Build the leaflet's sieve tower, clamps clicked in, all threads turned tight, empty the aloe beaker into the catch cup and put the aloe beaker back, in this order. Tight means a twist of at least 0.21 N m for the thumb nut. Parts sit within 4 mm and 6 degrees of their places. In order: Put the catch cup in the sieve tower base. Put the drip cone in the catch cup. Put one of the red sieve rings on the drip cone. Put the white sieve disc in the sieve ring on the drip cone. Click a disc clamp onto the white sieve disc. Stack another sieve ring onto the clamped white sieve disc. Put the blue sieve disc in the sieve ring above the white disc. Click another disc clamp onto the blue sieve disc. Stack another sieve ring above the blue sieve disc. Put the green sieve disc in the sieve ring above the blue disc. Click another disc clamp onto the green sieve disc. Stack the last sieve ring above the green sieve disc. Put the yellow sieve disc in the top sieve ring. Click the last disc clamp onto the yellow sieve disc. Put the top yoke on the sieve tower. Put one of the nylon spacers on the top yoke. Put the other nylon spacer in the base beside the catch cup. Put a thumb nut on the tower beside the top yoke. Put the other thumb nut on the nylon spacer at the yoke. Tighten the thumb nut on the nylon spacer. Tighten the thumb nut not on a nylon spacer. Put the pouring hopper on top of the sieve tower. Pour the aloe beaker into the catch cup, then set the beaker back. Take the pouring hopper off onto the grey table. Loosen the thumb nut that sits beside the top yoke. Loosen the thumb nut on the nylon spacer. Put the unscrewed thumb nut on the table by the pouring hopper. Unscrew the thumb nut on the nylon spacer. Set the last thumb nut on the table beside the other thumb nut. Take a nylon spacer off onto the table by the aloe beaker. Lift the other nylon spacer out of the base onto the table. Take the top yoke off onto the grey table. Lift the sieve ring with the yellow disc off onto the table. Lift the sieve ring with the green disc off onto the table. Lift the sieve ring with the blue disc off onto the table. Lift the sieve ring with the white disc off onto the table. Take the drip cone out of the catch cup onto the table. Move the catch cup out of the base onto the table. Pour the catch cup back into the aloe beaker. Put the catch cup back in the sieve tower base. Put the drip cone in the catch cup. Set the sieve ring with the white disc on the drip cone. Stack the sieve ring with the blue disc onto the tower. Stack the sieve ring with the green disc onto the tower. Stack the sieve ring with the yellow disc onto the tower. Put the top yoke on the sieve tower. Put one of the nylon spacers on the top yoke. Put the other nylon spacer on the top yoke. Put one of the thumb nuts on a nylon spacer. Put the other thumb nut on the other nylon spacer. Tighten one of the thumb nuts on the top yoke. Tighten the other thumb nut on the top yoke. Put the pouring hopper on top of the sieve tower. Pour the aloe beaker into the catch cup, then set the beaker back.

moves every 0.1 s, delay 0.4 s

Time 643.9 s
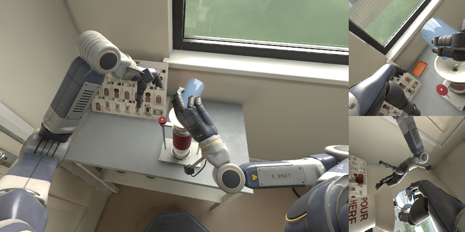C551 R509580335501506600427432505047t515516624i523577625m506579625r489543556l478542551e606589286 L476591351500600500448500415096t515513623i521394624m504394625r487393621l472399604e413591297 E495552

hold
hold
hold
hold
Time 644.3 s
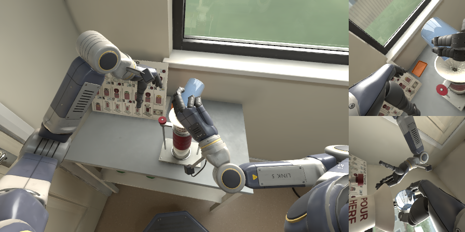C551 R509580335501506600427432505047t515516624i523577625m506579625r489543556l478542551e606589286 L476591351500600500448500415096t515513623i521394624m504394625r487393621l472399604e413591297 E495552

hold
hold
hold
R502499502494500504500
